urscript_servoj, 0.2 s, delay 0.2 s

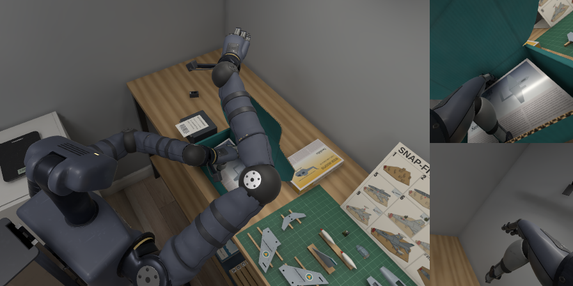R joints 128 22 -102 76 -112 36 -126, 696 2 1232, 62 28 -73, 67 30 68, 96, tips 15 -12 123, 21 106 124, 4 106 125, -13 107 122, -28 104 102. L joints 69 6 -70 101 26 -87 60, 541 -118 864, 21 -8 -97, -91 35 -22, 96, tips 15 29 114, 21 -122 113, 4 -121 115, -13 -122 113, -28 -115 94. Torso joints 543. Base. Camera -50 -488 1837, 51 39 -76, 60 -80 -1
servoj([2.2296, 0.3858, -1.7751, 1.3292, -1.9479, 0.6348, -2.1928]) # right
rq_move(0) # right
set_thumb([0.015, -0.012, 0.123]) # right
set_index([0.021, 0.106, 0.124]) # right
set_middle([0.004, 0.106, 0.125]) # right
set_ring([-0.013, 0.107, 0.122]) # right
set_little([-0.028, 0.104, 0.102]) # right
servoj([1.1963, 0.0980, -1.2209, 1.7581, 0.4546, -1.5177, 1.0409]) # left
rq_move(0) # left
set_thumb([0.015, 0.029, 0.114]) # left
set_index([0.021, -0.122, 0.113]) # left
set_middle([0.004, -0.121, 0.115]) # left
set_ring([-0.013, -0.122, 0.113]) # left
set_little([-0.028, -0.115, 0.094]) # left
set_torso([0.543])
set_base([0.000, 0.000, 0.0000])

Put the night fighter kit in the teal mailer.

servoj([2.2294, 0.3863, -1.7754, 1.3304, -1.9493, 0.6346, -2.1915]) # right
servoj([1.2326, 0.1251, -1.2278, 1.8466, 0.3671, -1.5065, 1.0868]) # left
set_thumb([0.016, 0.032, 0.112]) # left
set_index([0.021, -0.121, 0.114]) # left
set_middle([0.004, -0.122, 0.115]) # left
set_ring([-0.013, -0.121, 0.113]) # left
set_little([-0.028, -0.115, 0.095]) # left
set_base([0.000, 0.000, -0.0002])
